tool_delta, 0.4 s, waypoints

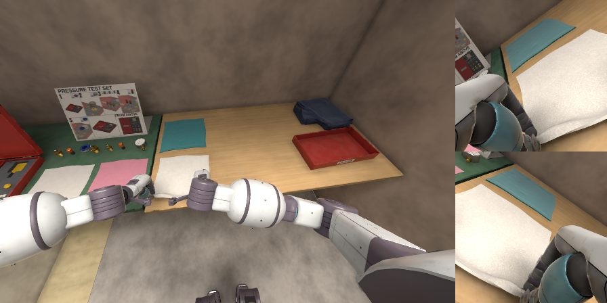R -109 656 316, 0 100 1, -11 -1 99, 0, tips 22 46 154, 25 66 156, 9 56 78. L -341 657 296, -1 100 2, 13 2 -99, 0, tips 22 -51 154, 24 -72 155, 9 -56 78. Base. Camera 698, 0 77 64, 100 0 0

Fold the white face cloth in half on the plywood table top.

R499520475505500500501t503533486i505468485m500500500 L501478475496499501501t504469486i506531486m500501500 B500500500
